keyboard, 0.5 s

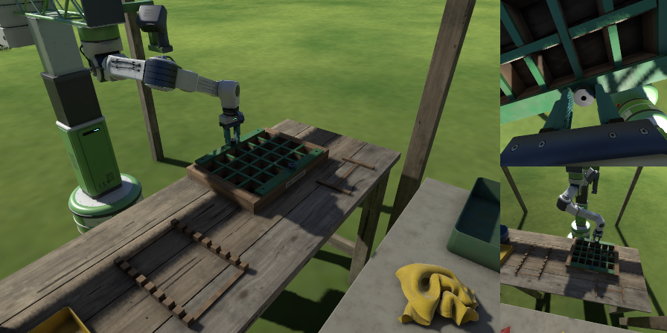R -93 665 1289, 0 100 0, -76 0 -65, 39. Base. Camera 748, -1 53 85, 100 2 0

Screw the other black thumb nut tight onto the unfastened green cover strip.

> q57
